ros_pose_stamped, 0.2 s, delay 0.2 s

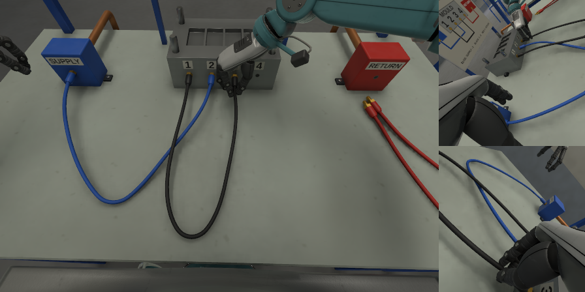R 551 -26 54, 4 -1 -100, 0 100 -1, 4, tips 17 34 126, 25 52 126, 6 53 127. L 449 420 166, 0 0 -100, -65 76 0, 96, tips 15 12 123, 21 -104 125, 4 -107 125. Base. Head 1 59. Camera 166 1 420, 52 1 -86, 2 -100 0
right_pose: {position: {x: 0.5513, y: -0.0257, z: 0.0539}, orientation: {x: -0.001, y: 1.000, z: -0.003, w: 0.019}}
right_gripper: {position: 0.0043}
right_thumb: {thumb_x: 0.0168, thumb_y: 0.0335, thumb_z: 0.1258}
right_index: {index_x: 0.0247, index_y: 0.0524, index_z: 0.1264}
right_middle: {middle_x: 0.0059, middle_y: 0.0532, middle_z: 0.1267}
left_pose: {position: {x: 0.4488, y: 0.4203, z: 0.1658}, orientation: {x: -0.344, y: 0.939, z: 0.000, w: 0.002}}
left_gripper: {position: 0.0960}
left_thumb: {thumb_x: 0.0153, thumb_y: 0.0123, thumb_z: 0.1230}
left_index: {index_x: 0.0213, index_y: -0.1037, index_z: 0.1249}
left_middle: {middle_x: 0.0039, middle_y: -0.1068, middle_z: 0.1247}
base: {forward: 0.0000, left: 0.0000, turn_left: 0.000}
head: {pan: 0.020, tilt: 1.030}

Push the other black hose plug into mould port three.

right_pose: {position: {x: 0.5679, y: -0.0263, z: 0.0550}, orientation: {x: 0.000, y: 1.000, z: -0.002, w: 0.026}}
right_gripper: {position: 0.0000}
right_thumb: {thumb_x: 0.0214, thumb_y: 0.0818, thumb_z: 0.0989}
right_index: {index_x: 0.0173, index_y: 0.0282, index_z: 0.1140}
right_middle: {middle_x: 0.0037, middle_y: 0.0308, middle_z: 0.1116}
left_pose: {position: {x: 0.4500, y: 0.4204, z: 0.1651}, orientation: {x: -0.344, y: 0.939, z: 0.000, w: 0.001}}
left_thumb: {thumb_x: 0.0152, thumb_y: 0.0120, thumb_z: 0.1231}
left_index: {index_x: 0.0214, index_y: -0.1055, index_z: 0.1243}
left_middle: {middle_x: 0.0038, middle_y: -0.1066, middle_z: 0.1247}
base: {forward: 0.0002, left: 0.0000, turn_left: 0.000}
head: {pan: 0.019, tilt: 1.029}
